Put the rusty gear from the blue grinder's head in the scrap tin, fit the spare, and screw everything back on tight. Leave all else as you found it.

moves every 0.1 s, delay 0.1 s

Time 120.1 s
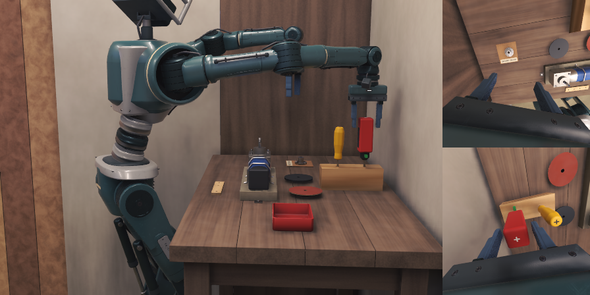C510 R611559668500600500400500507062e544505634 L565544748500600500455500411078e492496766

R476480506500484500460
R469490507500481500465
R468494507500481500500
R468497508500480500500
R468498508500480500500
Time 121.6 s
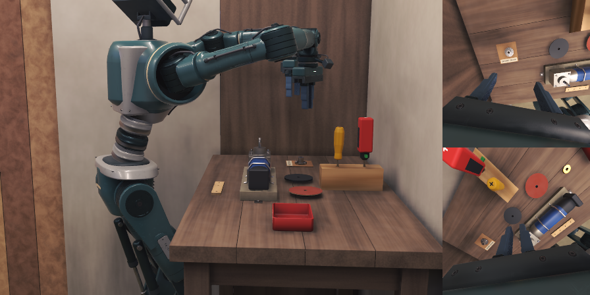C510 R567548679501600500435501424015e536496610 L565544748500600500455500411078e492496766

R467505508500481500500
R468505508500481500500
R468506508500481501500
R468508508500480501500
R469510508500480500500
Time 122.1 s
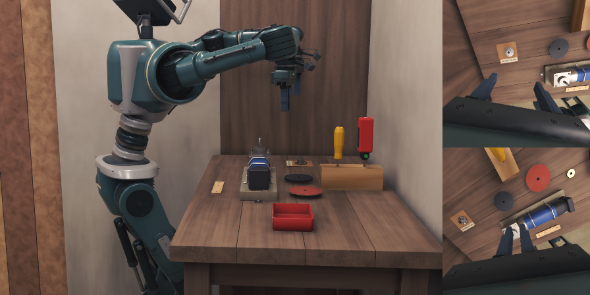C510 R548550684500600501468501405015e536497609 L565544748500600500455500411078e492496767

R470512508500481500500
R471515507500481500500
R474518506500481500500e503501508
R479521505500481500500
R485521504500481500500
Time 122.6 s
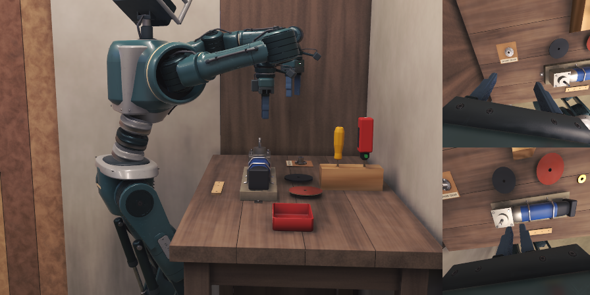C510 R533557688500600501503501400015e538498613 L565544748500600500455500411078e492496767

R491519502500481500500
R496515501500482500500
R499508500500488500500
hold
hold
